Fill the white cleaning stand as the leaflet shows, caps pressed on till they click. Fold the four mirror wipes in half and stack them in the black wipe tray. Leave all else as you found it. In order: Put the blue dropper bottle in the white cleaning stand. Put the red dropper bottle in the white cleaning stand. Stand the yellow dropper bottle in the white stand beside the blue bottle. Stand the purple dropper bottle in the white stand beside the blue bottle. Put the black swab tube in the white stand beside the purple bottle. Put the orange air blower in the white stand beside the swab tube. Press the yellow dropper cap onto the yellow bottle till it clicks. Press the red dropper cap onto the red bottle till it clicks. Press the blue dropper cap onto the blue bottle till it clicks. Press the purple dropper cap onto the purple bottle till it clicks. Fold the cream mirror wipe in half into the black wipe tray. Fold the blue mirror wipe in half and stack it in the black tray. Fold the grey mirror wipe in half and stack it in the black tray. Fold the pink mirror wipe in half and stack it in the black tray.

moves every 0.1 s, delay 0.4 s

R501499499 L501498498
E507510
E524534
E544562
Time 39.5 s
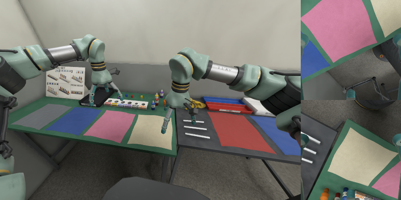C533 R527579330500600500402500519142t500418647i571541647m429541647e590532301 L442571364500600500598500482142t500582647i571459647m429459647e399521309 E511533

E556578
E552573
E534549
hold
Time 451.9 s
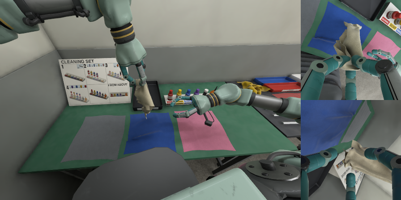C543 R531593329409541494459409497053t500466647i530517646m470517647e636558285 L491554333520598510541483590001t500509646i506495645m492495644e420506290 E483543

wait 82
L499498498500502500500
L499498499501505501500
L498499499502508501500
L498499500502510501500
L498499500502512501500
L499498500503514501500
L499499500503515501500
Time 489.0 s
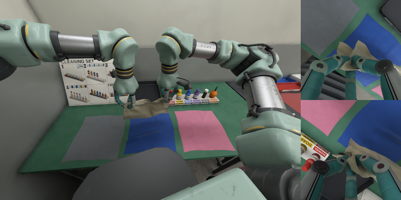C544 R520583339508600503403508475001t500493647i508506647m494505648e584535331 L474583327492600497526505597001t500509646i507495645m493495644e419515292 E483543

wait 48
R500499498500500502500 L499496499500501499500
R500499497500501505500 L499493500500503499500
R500500497499501509500 L499489501501505498500
R500501496499502511500 L500487502501507497500
R500502496499502513500 L501484502501508496500
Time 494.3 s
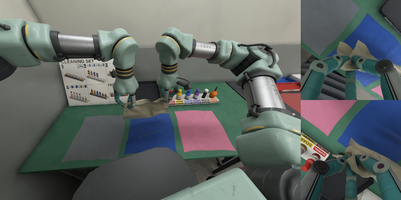C544 R520583339508600503403508475001t500493647i508506647m494505648e584536331 L474583327492600497526505596001t500509646i507495645m492495644e419515292 E483543

R499502496499502515500 L501483503501509496500
R499503496498502516500 L501482503501510496500
R498504496498502517500 L502481502501510496500
R498505496498503516500e523522488 L502481502501510495500
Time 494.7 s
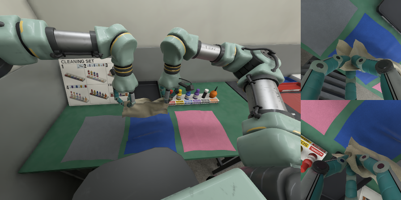C544 R520584338497600502403498477001t500493647i508506647m494505648e590541330 L474580328495600498532503595001t500509646i507495645m493495644e418514291 E483543

R498505496498503516500 L502482502501510495500
R497505496498502516500 L502483502501510496500
R496506496498502517500 L503483501502510496500
R494507496498502517500 L504483500503511496500
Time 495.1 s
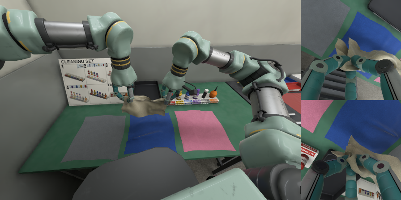C544 R519586337478598500405478480001t500493647i508506647m494504648e599549326 L475574329500600500543500590001t500509646i507495645m493495644e417512289 E483543

R493507496498502517500 L504482500503511496500
R491508496498501516500 L504482501503511496500
R490509496497501516500 L504483501503510496500
R490509496497501516500 L505485501503510496500
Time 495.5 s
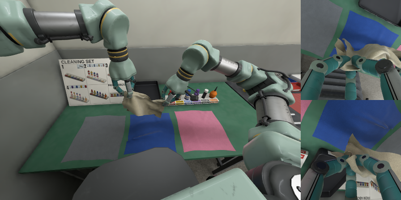C544 R517588336459591498410459483001t500493647i508506647m493504648e607557321 L477568330505600501554496584001t500509646i507495645m493495644e416510288 E483543

R490509497498502517500 L506486500503511496500
R490509497498502517500 L507487501504511496500
R490509497498502517500 L507488501504511497500
R489509498497501516500 L507490501503510498500
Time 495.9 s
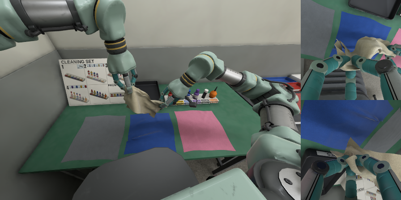C543 R515590336442581496420442487001t500493647i508506647m493504649e613564316 L480561333510599504565490576001t500509646i507495645m493495644e417508289 E483543

R489509498497501516500 L508491501503510498500
R488510498497501516500 L509492501503510498500
R488509499497501516500 L510493502504510498500
R489508499498502515500 L510494501503509499500
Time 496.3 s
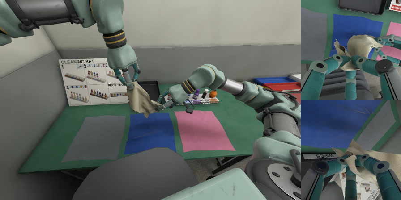C543 R511594336426568495433426491000t500493647i508506647m493504649e618570311 L483557334515599507574484566001t500509646i507495645m493495644e417507288 E483543

R491507500498502513500 L509495501503508499500
R493505499499501510500 L506496501502506499500
R494503499499500507500 L504497500502505499500
R496501499
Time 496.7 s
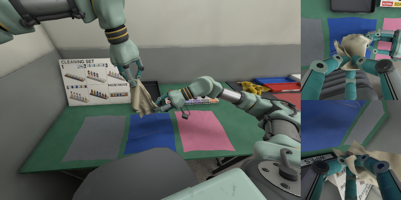C543 R507597335415552493448415494000t500493647i507506647m493504649e619577307 L486555335518598508581481555001t500509646i507495645m493495644e419507289 E483543

Ri469480472
hold
hold
hold
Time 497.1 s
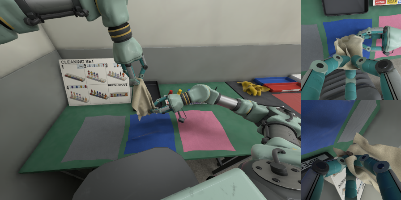C543 R504599336409541494459409497000t500493647i507506647m493504649e619581305 L488554336519598509585479549001t500509646i506495645m493495644e420507290 E483543

hold
Rt500527482m535480468
Rt500516488i479486482m524486479
Rt500494497i501499495m500500493
Rt500478500i518509500m482510498
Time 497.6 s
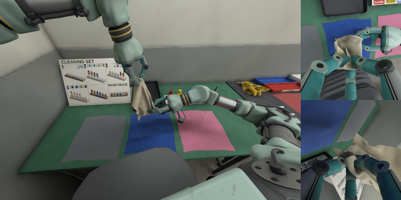C543 R504599336409541494459409497000t500493647i507506647m493504649e619581305 L489554336519598510585478548001t500509646i507495645m493495644e420507290 E483543

Rt500476501i521511501m479513499
Rt500481502m480512502
Rt500493500i508504501m491505501
Rt500499500m498501500
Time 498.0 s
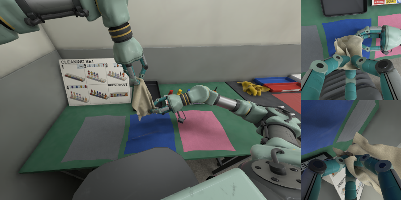C543 R504599336409541494459409497009t500486645i510506644m490505644e619581305 L489554336519598509585478548001t500509646i507495645m493495644e420507290 E483543

Rt500501500
hold
hold
hold
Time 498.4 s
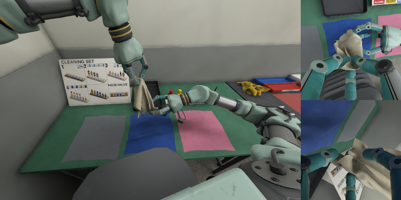C543 R504599336409541494459409497048t500468647i527516647m472516647e619581305 L489554336519598509585478548001t500509646i507495645m493495644e420507290 E483543

hold
R502498498t500496500i503502500m496502500
R505497497t500495500i504502500
R510496496t500496500
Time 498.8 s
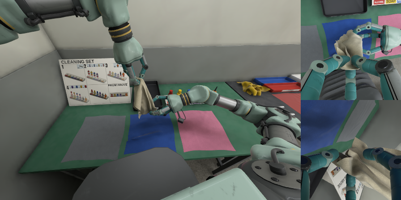C543 R504599336409541494459409497047t500469647i527516647m473516646e619581305 L489554336519598509585478548001t500509646i507495645m493495644e420507290 E483543

R513495496i502501500
R516494496
R518494496
R519493495
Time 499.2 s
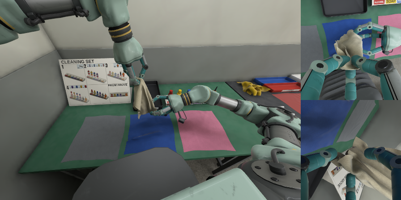C543 R506598335409541494459409497055t500464647i531517647m469517646e620580304 L489554336519598509585478548001t500509646i507495645m493495644e420507290 E483543

R519493495
R517494495
R515495496
R511496497
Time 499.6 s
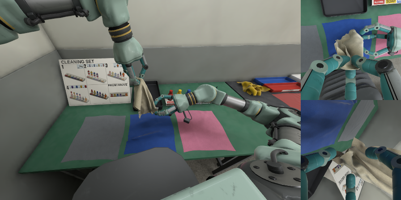C543 R512597334409541494459409497056t500464647i531518647m469518646e625576300 L489554336519598509585478548001t500509646i507495645m493495644e420507290 E483543

R508496498
hold
hold
hold
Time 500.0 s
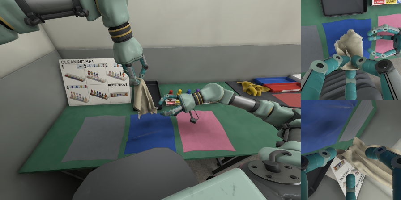C543 R518595333409541494459409497056t500464647i531518647m469518646e629572296 L489554336519598509585478548001t500509646i507495645m493495644e420507290 E483543

hold
hold
hold
hold
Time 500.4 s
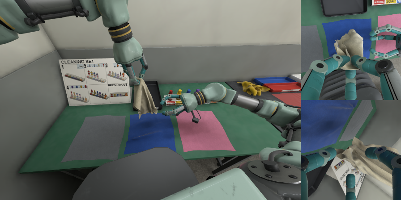C543 R519595333409541494459409497056t500464647i531518647m469518646e629571295 L489554336519598509585478548001t500509646i507495645m493495644e420507290 E483543

hold
hold
hold
hold
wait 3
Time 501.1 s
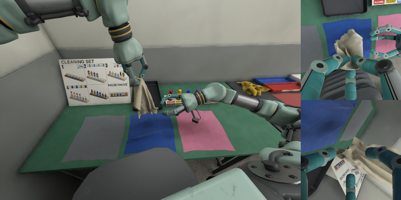C543 R519595333409541494459409497056t500464647i531518647m469518646e629571295 L489554336519598509585478548001t500509646i507495645m493495644e420507290 E483543

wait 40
L499499498499498500500
L499499498499496499500
L499499498499493499500
L499499498499491499500
L499499497498488499500
L499498497497487499500
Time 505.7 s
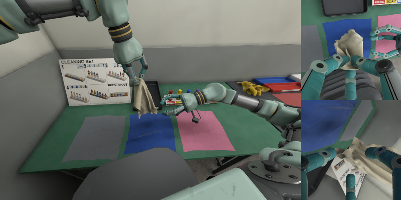C543 R519595333409541494459409497056t500464647i531518647m469518646e629571295 L489554336519598509584479550001t500509646i507495645m493495644e420507290 E483543

L499498497497486499500
L498499497497486499500
L498499496498487499500
L498499496498487498500
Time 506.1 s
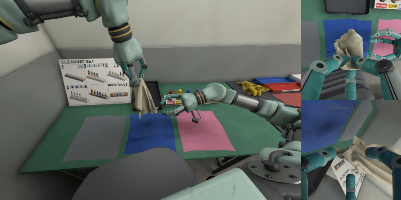C543 R519595333409541494459409497056t500464647i531518647m469518646e629571295 L488554335519598509576479561001t500509646i507495645m493495644e420507290 E483543

L499498497498486498500
L499499497497486498500
L499499497497486499500
L498499497497486499500
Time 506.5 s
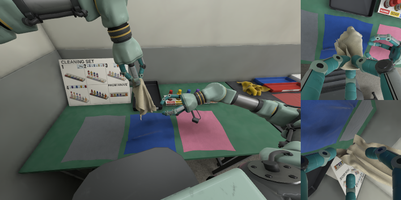C543 R519595333409541494459409497056t500464647i531518647m469518646e629571295 L488554334519598509565480574001t500509646i507495645m493495644e419507289 E483543

L498499497497486499500
L498499497498487499500
L499499497498488499500
L499498497498490499500
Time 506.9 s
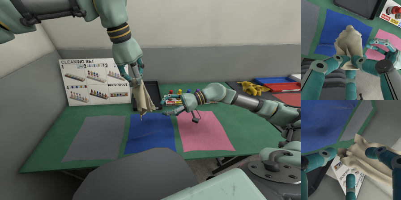C543 R519595333409541494459409497056t500464647i531518647m469518646e629571295 L488554334519598509551482584001t500509646i507495645m493495644e419507289 E483543

L499498497498492499500
L499498498499494499500
L499499498
hold
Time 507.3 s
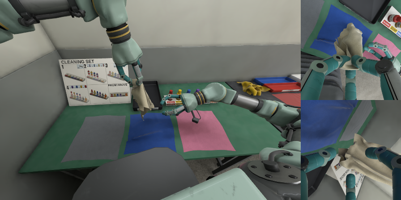C543 R519595333409541494459409497056t500464647i531518647m469518646e629571295 L488554334519598509537484592001t500509646i507495645m493495644e419507289 E483543

hold
hold
hold
hold
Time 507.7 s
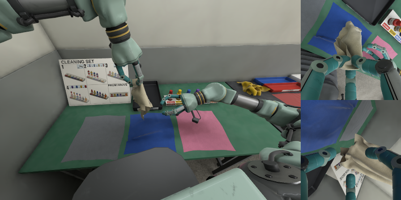C543 R519595333409541494459409497056t500464647i531518647m469518646e629571295 L488554333519598509532485594001t500509646i507495645m493495644e418507289 E483543

hold
hold
hold
hold
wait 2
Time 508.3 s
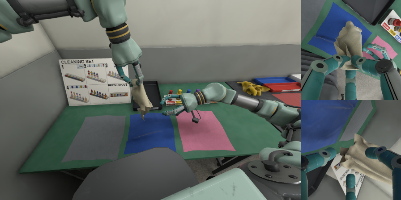C543 R519595333409541494459409497056t500464647i531518647m469518646e629571295 L488554333519598509532485593001t500509646i507495645m493495644e418507289 E483543

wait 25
R499499500t500507500i494497500m506497500
R497499502t500512500i489494500m510495500
R495498506t500503500i498499500m502499500
R494498508t500508497i489494496m510494497
R493498510t500504500i496498500m503498500
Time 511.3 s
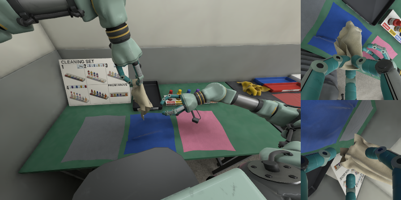C543 R519595333409541494459409497056t500464647i531518647m469518646e629571295 L488554333519598509532485593001t500509646i507495645m493495644e418507289 E483543

R492498511t500507498i492495497m507496497
R493498511t500514495i483490492m517491492
R493499509t500501500i498499500m502499500
R495499506t500505499i493496498m507496498
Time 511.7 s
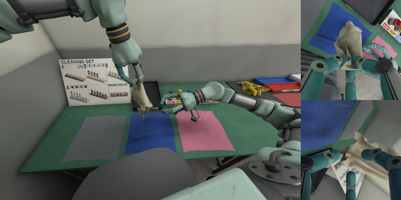C543 R518595336409541494459409497035t500474645i522512645m478513645e627573298 L488554333519598509532485593001t500509646i507495645m493495644e418507289 E483543

R496499504t500492504i510506505m491505505
R498498502
hold
hold
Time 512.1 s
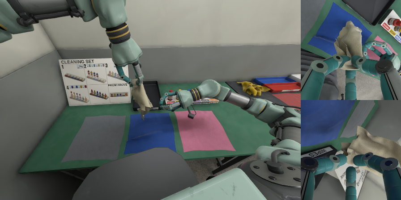C543 R515595340409541493459409497015t500482644i512507643m487508643e624576301 L488554333519598509532485593001t500509646i507495645m493495644e418507289 E483543

hold
hold
hold
hold
